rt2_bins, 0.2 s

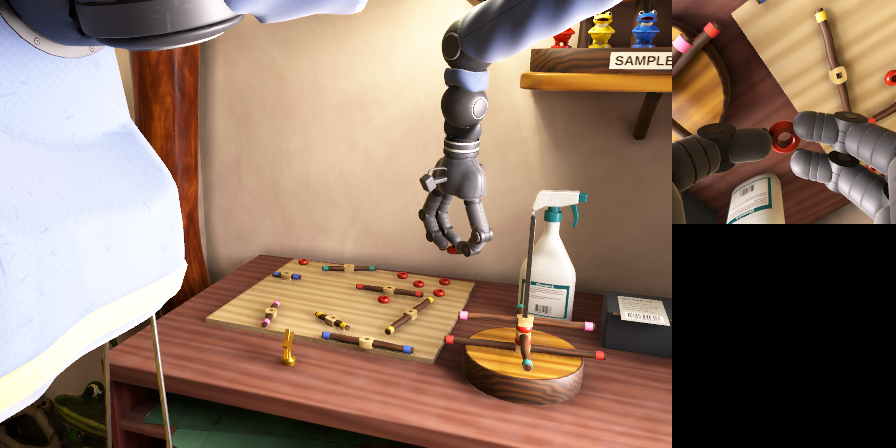R 729 -320 181, 11 5 -99, 55 83 10, 14, tips 0 -20 158, 15 16 160, -15 16 160. Base. Camera -331 -591 524, 87 42 -27, 43 -90 0

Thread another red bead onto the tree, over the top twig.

0 123 118 154 128 127 156 236 128 128 128 128 128 128 128 128 128 128 128 128
